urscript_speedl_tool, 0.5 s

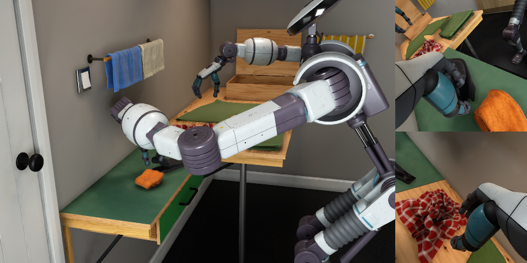R 42 510 2198, 1 100 0, -99 1 -16, 60, tips 21 17 153, 30 98 154, 6 98 154. L -188 640 1624, 0 100 0, -66 0 -76, 44, tips 21 -26 153, 30 -90 155, 6 -91 154. Base. Camera 1491, -1 31 95, 100 2 0

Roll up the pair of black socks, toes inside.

speedl(in_tool([0.000, 0.000, 0.000, 0.00, 0.00, 0.00]), a=5) # right
rq_move(126) # right
set_thumb([0.000, 0.000, 0.000]) # right
set_index([0.000, 0.000, 0.000]) # right
set_middle([0.000, 0.000, 0.000]) # right
speedl(in_tool([0.000, 0.000, 0.004, -0.09, -0.01, 0.00]), a=5) # left
rq_move(160) # left
set_thumb([0.000, 0.000, 0.000]) # left
set_index([0.000, 0.000, 0.000]) # left
set_middle([0.000, 0.000, 0.000]) # left
set_base([0.000, 0.000, 0.000])
